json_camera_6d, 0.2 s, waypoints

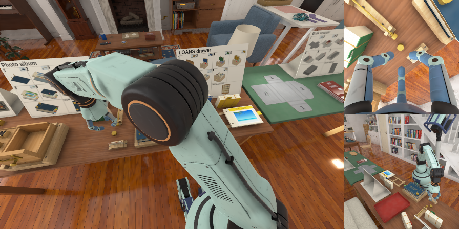R -303 41 549, 0 57 82, 37 76 -53, 40, tips 0 -28 146, 24 14 146, -25 14 147. Base. Head -10 55. Camera 1421, 0 -57 -82
{"arm": {"position": [-0.303, 0.041, 0.549], "rotation": [0.928, -0.306, 0.213, 0.373, 0.760, -0.533], "gripper": 0.040, "thumb": [0.000, -0.028, 0.146], "index": [0.024, 0.014, 0.146], "middle": [-0.025, 0.014, 0.147]}, "base": [0.000, 0.000, 0.000], "head": [-0.175, 0.959]}

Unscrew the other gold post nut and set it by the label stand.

{"arm": {"position": [-0.292, 0.034, 0.546], "rotation": [0.998, 0.046, -0.045, -0.063, 0.816, -0.574], "gripper": 0.040, "thumb": [0.000, -0.028, 0.146], "index": [0.024, 0.014, 0.146], "middle": [-0.025, 0.014, 0.147]}, "base": [0.000, 0.000, 0.000], "head": [-0.174, 0.959]}
